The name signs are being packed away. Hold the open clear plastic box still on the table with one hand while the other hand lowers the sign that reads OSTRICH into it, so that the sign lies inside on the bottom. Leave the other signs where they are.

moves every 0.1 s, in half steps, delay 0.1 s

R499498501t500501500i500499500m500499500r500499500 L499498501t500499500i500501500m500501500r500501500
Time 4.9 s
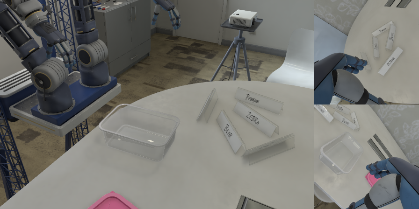C533 R426587456500600500588500452081t513490603i518589604m503590605r489590602e343554519 L509581527500600500412500548080t513510603i518411604m503411605r489410602e415541577

R501502499500496500500t500512501i500488501m500488500r500488500 L504504498t500489501i500512501m500512500r500512500
R510506495500488500500t500511501i500486501 L512512492i500514501r500512500
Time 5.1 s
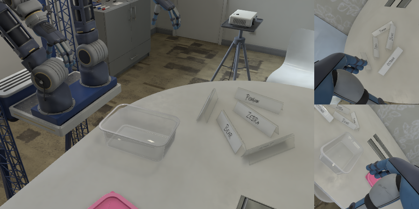C533 R426588455500600500588500453080t513493604i518585605m503586605r489586602e343554519 L510582527500600500412500548080t513507604i518415605m503414605r489413602e416541577

R518512489499478501500t500514500i500487500m500488500r500489500 L521520486500498500500t500488500i500511500m500512500r500511500
R522516485499472501500t500512500i500489500m500488500r500489500 L528526482t500495500m500505500
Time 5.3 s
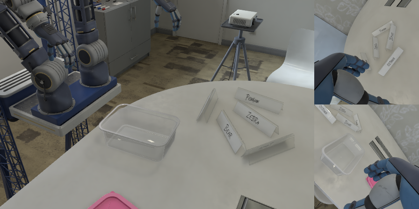C533 R428589454499600500592501460062t513502604i518575605m503578605r490578602e343554515 L512584525500600500412500547063t513499604i518425605m503422605r489422602e418541576

R526520483500468500500t500513500i500489500m500488500r500488500 L533530479500498500500i500501500m500501500r500504500
R528522482500464500500t500506500i500495500m500490500r500489500 L536532476t500491500i500505500m500503500
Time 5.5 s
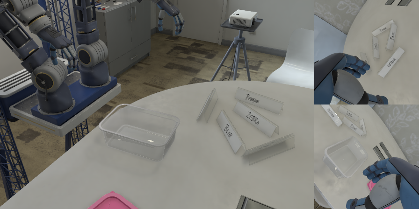C533 R431591452499600500596501472047t513509604i518568605m503570605r490570602e344553509 L516587522500600500411499547059t513497604i518426605m503424605r490424602e422541574

R529522480499464501500t500505500i500495500r500495500 L539534476499498499500t500498500i500501500m500502500
R529522480499464501500t500502500i500498500m500499500r500497500 L537534477
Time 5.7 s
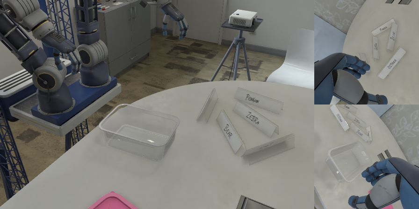C533 R434594450499600499599501486040t513512604i518566605m503565605r490565602e346553502 L520591520500600500411500546052t513492604i518428605m503426605r490426602e427541571

R528524482499464501500t501512498i500492499m500498499 L536534479500498500500i500498500
R528522482499464501500t500504500i500497500 L536536476500496500500
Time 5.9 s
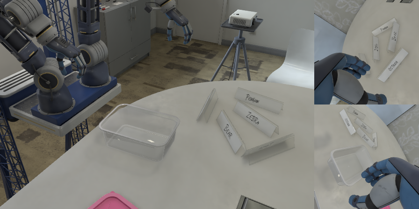C533 R438597448498600499600502500035t513516604i518563605m503565605r490564602e348553494 L525595517500600500411500545055t513494604i518427605m503426605r490426602e431541568

R528522482499464501500t501511498i500493499m500495499 L536538476
R528524482499464501500t499495501i500503501m500500501 L536536479
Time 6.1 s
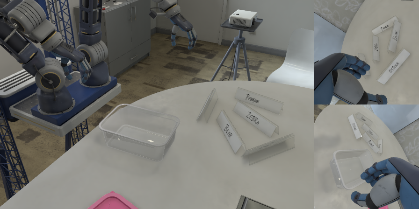C533 R441599445497600498599503514028t513520604i518560605m503563604r490564602e351554487 L529600514500600500410500544055t513495604i518427605m503426605r490426602e436542566

R526524483499464501500m500501501 L536536479500498500500
R526524483500464500500i500505500 L534538477
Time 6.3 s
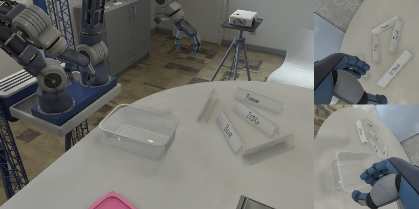C533 R443602444497600498597503524029t513520604i518560605m503562605r490564602e352555483 L532603512500600500410500544055t513495604i518427605m503426605r490426602e438542564

R526526483500464500500t500497500 L533538479499498499500
R526526483499464501500 L533536479499496499500
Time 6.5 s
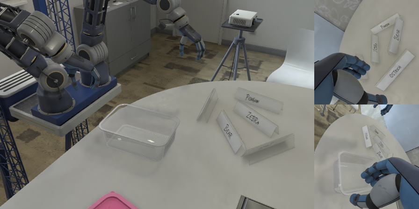C533 R447604442497600498593503537035t512515605i518563605m503563605r490564602e355557475 L536607509499600500410499543055t513495604i518427605m503426605r490426602e443544562

R525526485499464501500 L533538479
R522528485499464501500 L532540480
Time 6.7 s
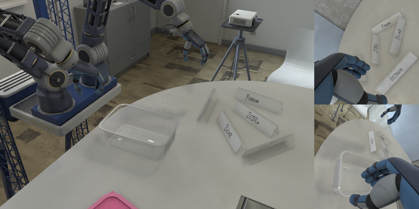C533 R450608440497600497587504550036t512515604i518564605m503563605r490564602e359560468 L540611507500600500409500542055t513495604i518427605m503426605r490426602e447545559

R522530485499464501500 L533540482501498499500
R523530486499464501500 L532542480
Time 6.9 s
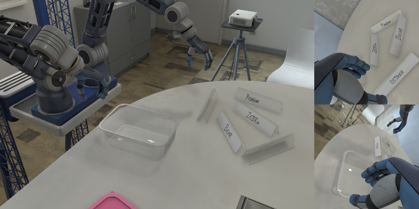C533 R452611438497600496579505561036t512515604i518564605m503563605r490564602e362563461 L544616505500600500409500542055t513495604i518427605m503426605r490426602e452547556

R523530486499464501500 L530544482500498500500
R521532486499464501500 L529544483
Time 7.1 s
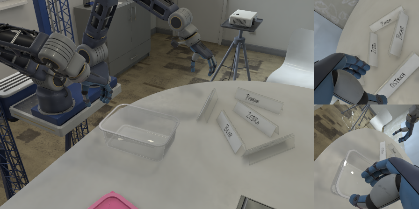C533 R455615436497600495569505572036t512515604i518564605m503563605r490564602e367567454 L548621502500600500409500541055t513495604i518427605m503426605r490426602e456549553

R518534489499464501500 L526546483499498499500
R517536491499464501500 L522548485499496499500
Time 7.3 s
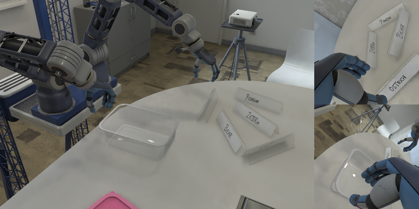C533 R458620434497600495556506583036t512515604i518564605m503563605r490564602e374573446 L552628500500600500408500540055t513495604i518427605m503426605r490426602e462553549

R512534492499466501500 L518546489
R508530494499470501500 L515542492500498500500
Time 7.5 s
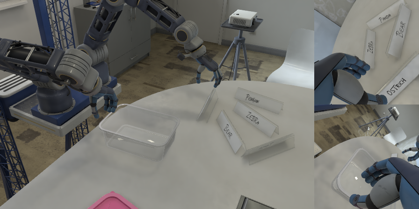C533 R459623433497600494547507588036t512515604i518564605m503563605r490564602e376575444 L553632498500600500408500539055t513495604i518427605m503426605r490426602e463554548

R504526498500478500500 L508534497
R501526501500488500500 L501524499
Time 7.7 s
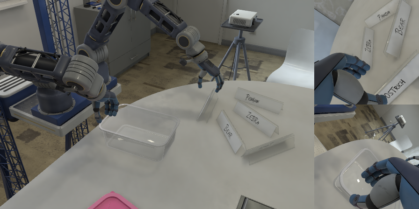C533 R461627432498600494536507593036t512515604i518564605m503563605r490564602e380580440 L555637497500600500408500538055t513495604i518427605m503426605r490426602e467557545

R499516501500494500500 L499512501
R499506501 L499504501
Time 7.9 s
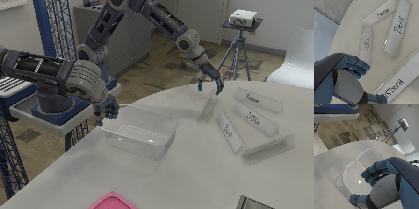C533 R461629432498600494534507594036t512515604i518564605m503563605r490564602e380581439 L555639497500600500408500538055t513495604i518427605m503426605r490426602e467558545

L499500501
hold
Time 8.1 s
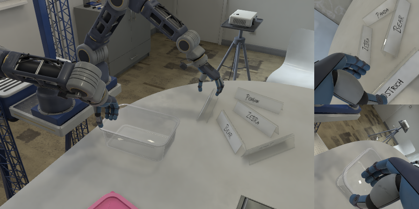C533 R461629432498600494533507594036t512515604i518564605m503563605r490564602e380582438 L555639497500600500408500538055t513495604i518427605m503426605r490426602e467558545

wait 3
R497496503 L497496503
R497494503
hold
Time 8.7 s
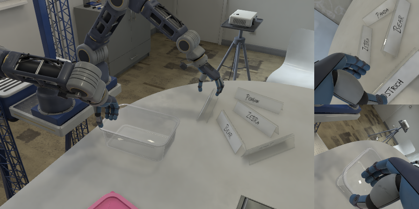C533 R461629432498600494533507594036t512515604i518564605m503563605r490564602e380581439 L555639497500600500408500539055t513495604i518427605m503426605r490426602e467558545

hold
R499502501 L497502503
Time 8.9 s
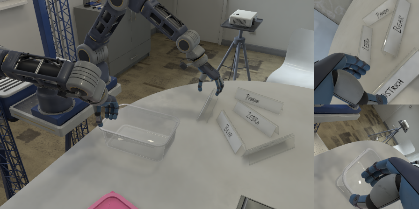C533 R461629432498600494533507594036t512515604i518564605m503563605r490564602e380581439 L555639497500600500408500539055t513495604i518427605m503426605r490426602e467558545

R499518501 L499518501
R500534503 L501536501t500496500i500504500m500504500r500504500
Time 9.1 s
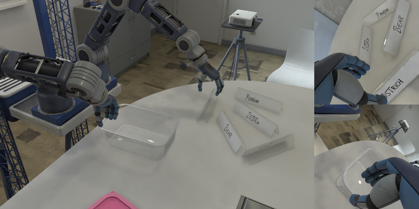C533 R461630432498600494533507594036t512515604i518564605m503563605r490564602e380582438 L555640497500600500408500539055t513495604i518427605m503426605r490426602e468558544

R503544503 L501548501t500495500i500503500m500501500
R502546504t500505500i500496500m500495500r500495500 L501548501t500495500i500505500m500504500r500504500
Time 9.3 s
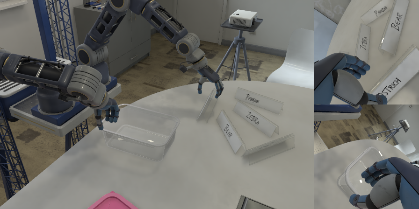C533 R461633432498600494533507594036t512515604i518564605m503563605r490564602e380583438 L555643497500600500408500539054t513494604i518427605m503427605r490427602e469559544

R500542506 L501542501t500495500i500505500m500505500r500505500
R502532507t500510500i500490500m500495500r500495500 L500534503t500495500i500505500m500511500r500505500
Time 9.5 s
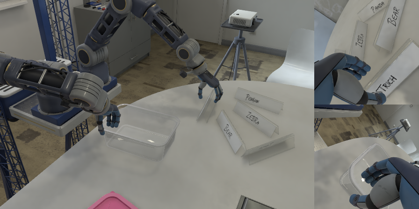C533 R461638432498600494533507594034t512516604i518563605m503562605r490563602e380585436 L556649497500600500408500539048t513491604i518430605m504429605r490430602e471561542

R500522506t500504500i500496500m500495500r500494500 L497524503i500505500m500505500r500505500
R500514506t500504500i500496500m500495500r500494500 L499514501t500491500i500510500m500509500r500510500
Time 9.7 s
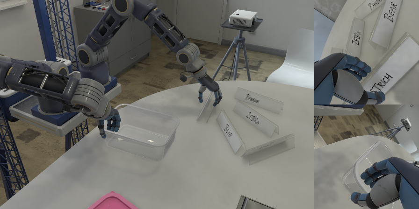C533 R462642433498600494533507594026t513520604i518559605m503559605r490559602e380587435 L556653497500600500408500539041t513488604i518434605m504434605r490433602e472562541

R499506504t500503500i500496500m500494500r500494500 L499508501t500489500i500512500m500511500r500512500
Rm500494500r500494500 Lt500489500i500510500m500508500r500511500
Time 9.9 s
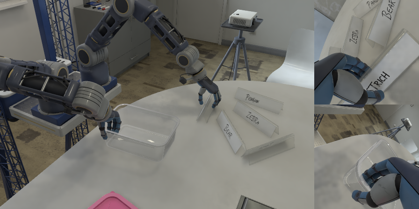C533 R462645433498600494533507594019t513523604i518555605m503555606r490555602e380588435 L556655497500600500408500539030t513483605i518440605m504439606r490439602e473563541

R499498501t500504500i500496500m500494500r500494500 Lt500499499i500501499m500501499r500505500
Rt500504500i500495500m500494500r500494500 Lt500492498i500503499r500501499
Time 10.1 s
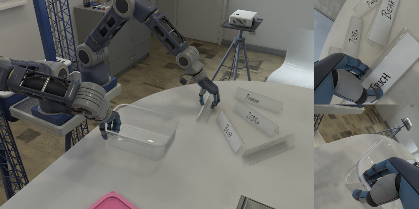C533 R462645433498600494533507594015t513525604i518553605m503552606r490552602e380588435 L556655497500600500408500539028t513483605i518442606m503442606r489444603e473563541

Rt500504500m500494500r500494500 Lt501486496i500505498m500502498r500502499
R499498501t500505500i500495500m500494500r500494500 Lt501484496i500507498
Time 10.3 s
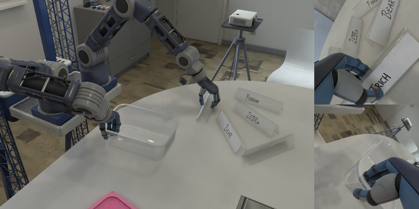C533 R462645433498600494533507594008t513528604i518550605m503547606r490547603e380588435 L556655497500600500408500539028t513483605i518442605m503441605r489444602e473563541

Rt500505500i500495500 Li500508498m500505499r500502500
Rt500499500i500495500m500499499
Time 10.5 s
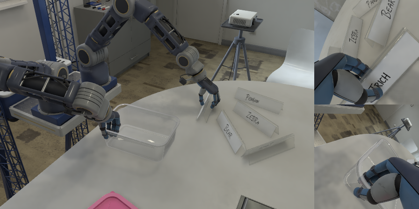C533 R462645433498600494533507594005t513529605i518548605m503545606r489545603e380588435 L556655497500600500408500539027t513482604i518442605m503442605r489444602e473563541

Rt500503499i500497500m500497499 L499490501
Rt501509497i500497498m500496498r500498499 L499478501
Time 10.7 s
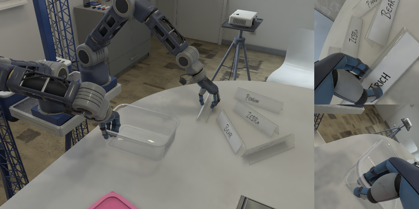C533 R462645433498600494533507594004t513528605i518546606m503545606r489543603e380588435 L556655497500600500408500539027t513482604i518442605m503442605r489444603e473563541

R499500501t501515495i499496497m500495498r500498499 L499450501
Rt501517494i499494497m501495497r500497499 L499428501
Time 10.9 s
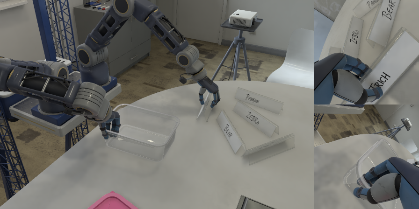C533 R462645433498600494533506594002t513530604i518545605m503544606r489543603e380588435 L556653497500600500408500539026t513481604i518442605m503442605r489444603e471561542

R497500503t501514495m501494497 L499420501r501503499
Rr501496498 L499430501
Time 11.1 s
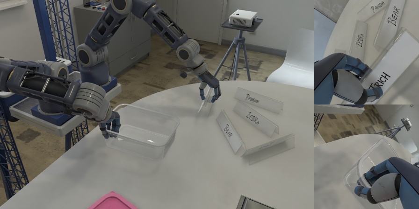C533 R462645433498600494533506594000t513532604i517545605m503544606r489543603e380588435 L556646497500600500408500538026t513481604i518442605m503442605r489444603e470560543

R499500501t501512496i500493497 L499458501
L499484501
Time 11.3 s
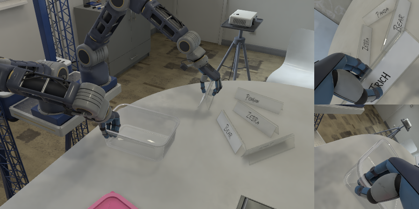C533 R462645434498600494533506594000t513532604i517545605m504544606r489543603e380588435 L556638497500600500408500538026t514481604i518442605m503442605r490444603e468558545

hold
hold
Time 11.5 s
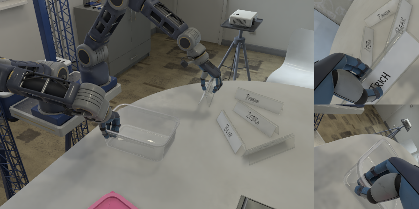C533 R462645433498600494533506594000t513532604i518545605m504544606r489542602e380588435 L556637497500600500408500539026t514481604i518442605m503442605r490444602e467557545

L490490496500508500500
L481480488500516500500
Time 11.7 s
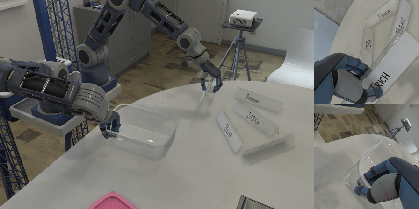C533 R462645433498600494533506594000t513532604i518545605m504544606r489542602e380588435 L556637497500600500408500539026t514481604i518442605m503442605r490444602e467557546

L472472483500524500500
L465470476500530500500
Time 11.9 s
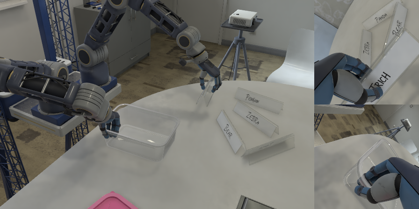C533 R462645433498600494533506594000t513532604i518545605m504544606r489542602e380588435 L554635496500600500410500544026t514481604i518442605m503442605r490444602e467557547

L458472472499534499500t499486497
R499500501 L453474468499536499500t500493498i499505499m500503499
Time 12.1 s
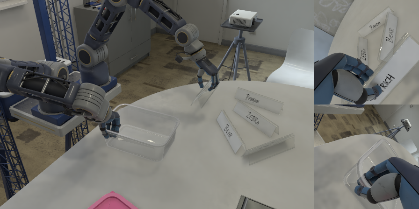C533 R462645433498600494533506594000t513532604i518545605m504544606r489542602e380588435 L550632493500600500416500554014t514473602i518447604m503445605r490446602e466555550

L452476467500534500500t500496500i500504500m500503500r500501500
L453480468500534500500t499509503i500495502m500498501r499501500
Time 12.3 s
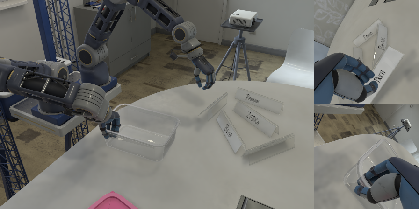C533 R462645433498600494533506594000t513532604i518545605m504544606r489542602e380588435 L546629489501600500424501565007t513468601i518450603m503447604r490446602e465554553

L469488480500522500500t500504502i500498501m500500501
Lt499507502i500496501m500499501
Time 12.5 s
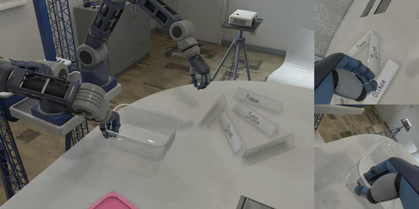C533 R462645433498600494533506594000t513532604i518545605m504544606r489542602e380588435 L540627485501600500433500574006t513468602i518451604m503448604r490447602e465553555

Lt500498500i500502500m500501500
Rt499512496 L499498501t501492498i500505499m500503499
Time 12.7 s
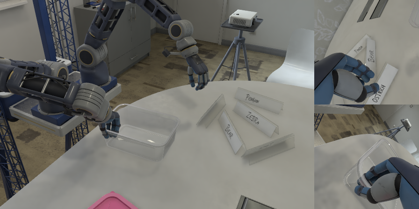C533 R462645433498600494533506594000t513532604i518545605m504544606r489542602e380588435 L539627485501600500435500576013t513473603i517448605m503447605r489447602e465553555

R499498501500500500500 L504500504499498501500m500502499r500499500
L522506512497492503500t500503500i500495500m500495500r500493501
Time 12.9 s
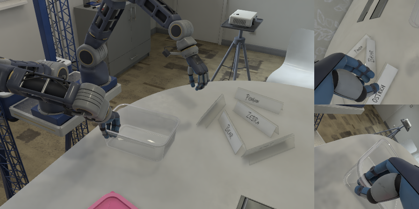C533 R462645433498600495533506594000t513532604i518545605m504544606r489542602e380588434 L539627485500600500435500576006t513468602i517451604m503448605r489447602e465553555

L542514519493484505500t499520503i500481502m500484501r500484501
L563520526489478509500t499528503i500476502m500480501r500481500
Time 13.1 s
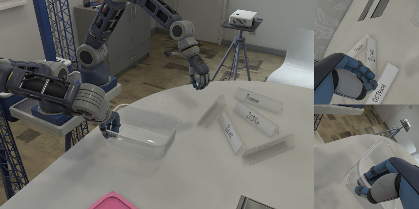C533 R462645433499600495533505594000t513532604i518545605m504544606r489542602e380589434 L543628486499600499432500573009t513469602i518449604m503445605r489443602e468555555

L575528531488474510500i500482500m500484500
L572534531488474510500
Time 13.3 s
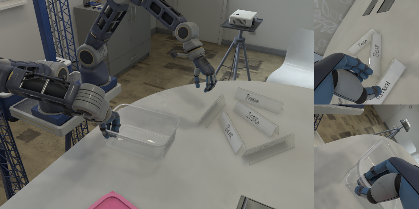C533 R462645433499600495533505594000t513532604i518545605m504544606r489542602e380589434 L550631489495600494426501567043t513487605i518432606m503432605r489430603e474559555

L558534526489476509500
L539530517492484506500
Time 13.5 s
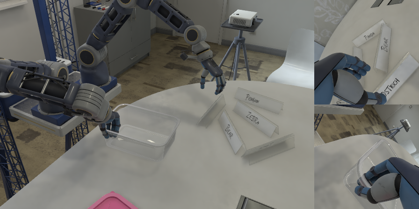C533 R462645433499600495533505594000t513532604i518545605m504544606r489542602e380589434 L558635491492599489419500559054t512494605i518427605m503427605r489427602e479562555

L522524509494490503500
hold
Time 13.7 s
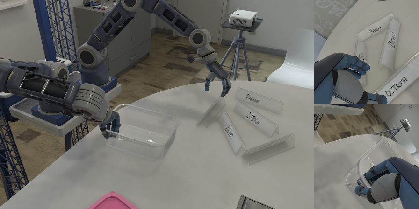C533 R462645433499600495533505594000t513532604i518545605m504544606r489542602e380588434 L562638493491599486416500555055t513495605i518427605m503426605r489427602e481564555

hold
L497518500
